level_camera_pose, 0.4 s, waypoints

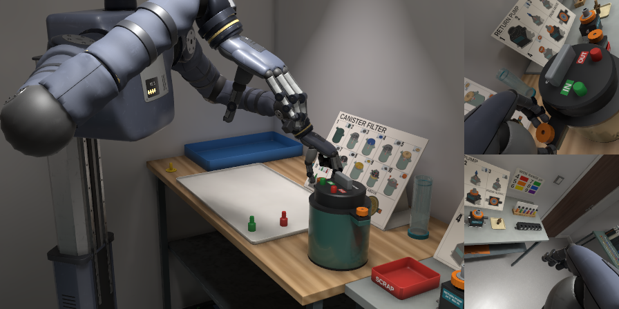R 48 217 865, 0 100 0, 95 0 -31, 96, tips 15 -12 123, 21 106 124, 4 106 125, -13 107 122, -28 104 102. L 245 542 1446, -1 100 0, -97 -1 25, 33, tips 16 -23 125, 24 -70 125, 6 -70 125, -9 -39 64, -22 -39 58. Base. Camera 1578, 0 31 95, 100 1 0
R512554466500600500595500469096t500500500i500500500m500500500r500500500l500500500 L561635611499600500403499525033t500500500i500500500m500500500r500500500l500500500 B500500500

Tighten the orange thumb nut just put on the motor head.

L562635611500600500409500458030t499498500i500502500m500502500r499499502l500500501
